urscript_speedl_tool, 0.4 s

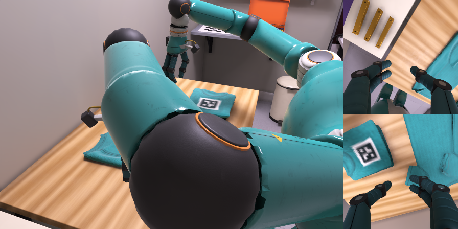R 26 396 946, -1 100 1, -59 0 -81, 38, tips 0 -28 145, 12 27 147, -12 27 147. L -71 379 448, -1 100 1, -18 -1 98, 40, tips 0 29 146, 12 -28 147, -12 -28 146. Base. Camera 572, 1 50 86, 100 -2 0

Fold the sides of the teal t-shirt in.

speedl(in_tool([0.000, 0.000, 0.000, 0.00, 0.00, 0.00]), a=5) # right
rq_move(178) # right
set_thumb([0.000, 0.000, 0.000]) # right
set_index([0.000, 0.000, 0.000]) # right
set_middle([0.000, 0.000, 0.000]) # right
speedl(in_tool([-0.017, 0.010, 0.000, 0.00, 0.00, -0.02]), a=5) # left
rq_move(174) # left
set_thumb([0.000, 0.000, 0.000]) # left
set_index([0.000, 0.000, 0.000]) # left
set_middle([0.000, 0.000, 0.000]) # left
set_base([0.004, 0.029, -0.022])
